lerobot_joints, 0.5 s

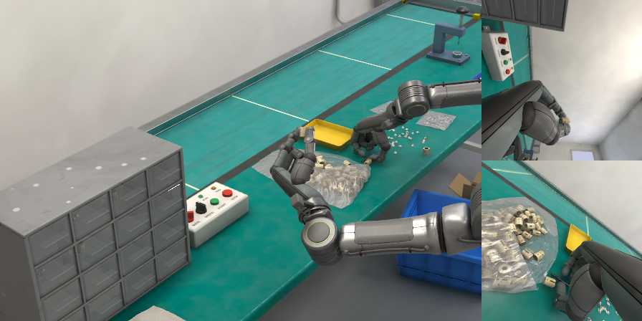R joints -12 28 97 -2 -60 54, 433 -549 -4, 1 0 -100, 71 -70 0, 5, tips 21 39 128, 21 72 129, 7 52 89, -11 48 79, -26 47 71. L joints 34 -7 44 113 -72 18, 653 -106 319, -33 -69 64, -74 62 28, 1, tips 18 -43 148, 19 -69 149, 8 -54 75, -12 -51 67, -26 -49 61. Torso joints 876. Camera 778 1273 1050, 0 -87 -50, -100 1 -3
{"right_j1.pos": -11.6, "right_j2.pos": 27.8, "right_j3.pos": 97.3, "right_j4.pos": -1.7, "right_j5.pos": -60.3, "right_j6.pos": 53.9, "right_grip.pos": 4, "right_thumb_x.pos": 20.6, "right_thumb_y.pos": 39.0, "right_thumb_z.pos": 127.6, "right_index_x.pos": 21.4, "right_index_y.pos": 72.0, "right_index_z.pos": 128.8, "right_middle_x.pos": 7.2, "right_middle_y.pos": 51.7, "right_middle_z.pos": 88.7, "right_ring_x.pos": -11.3, "right_ring_y.pos": 48.1, "right_ring_z.pos": 78.7, "right_little_x.pos": -25.6, "right_little_y.pos": 46.6, "right_little_z.pos": 71.3, "left_j1.pos": 34.4, "left_j2.pos": -7.2, "left_j3.pos": 44.0, "left_j4.pos": 113.4, "left_j5.pos": -72.0, "left_j6.pos": 18.5, "left_grip.pos": 1, "left_thumb_x.pos": 18.0, "left_thumb_y.pos": -42.5, "left_thumb_z.pos": 147.9, "left_index_x.pos": 18.8, "left_index_y.pos": -68.7, "left_index_z.pos": 149.2, "left_middle_x.pos": 7.6, "left_middle_y.pos": -53.6, "left_middle_z.pos": 74.8, "left_ring_x.pos": -11.8, "left_ring_y.pos": -51.2, "left_ring_z.pos": 66.6, "left_little_x.pos": -25.8, "left_little_y.pos": -49.4, "left_little_z.pos": 60.8, "t1.pos": 875.7}

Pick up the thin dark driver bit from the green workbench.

{"right_j1.pos": -11.5, "right_j2.pos": 27.7, "right_j3.pos": 97.1, "right_j4.pos": -1.7, "right_j5.pos": -60.2, "right_j6.pos": 53.9, "right_grip.pos": 0, "right_thumb_x.pos": 20.6, "right_thumb_y.pos": 46.2, "right_thumb_z.pos": 128.6, "right_index_x.pos": 21.6, "right_index_y.pos": 65.3, "right_index_z.pos": 130.1, "right_middle_x.pos": 6.7, "right_middle_y.pos": 51.9, "right_middle_z.pos": 88.4, "right_ring_x.pos": -11.3, "right_ring_y.pos": 48.1, "right_ring_z.pos": 78.7, "right_little_x.pos": -25.1, "right_little_y.pos": 45.9, "right_little_z.pos": 70.7, "left_j1.pos": 34.4, "left_j2.pos": -7.2, "left_j3.pos": 44.1, "left_j4.pos": 113.4, "left_j5.pos": -72.0, "left_j6.pos": 18.5, "left_grip.pos": 0, "left_thumb_x.pos": 19.0, "left_thumb_y.pos": -56.5, "left_thumb_z.pos": 143.9, "left_index_x.pos": 20.9, "left_index_y.pos": -53.7, "left_index_z.pos": 144.2, "left_middle_x.pos": 7.5, "left_middle_y.pos": -53.0, "left_middle_z.pos": 75.5, "left_ring_x.pos": -12.2, "left_ring_y.pos": -50.7, "left_ring_z.pos": 66.5, "left_little_x.pos": -25.3, "left_little_y.pos": -49.2, "left_little_z.pos": 61.2, "t1.pos": 875.5}
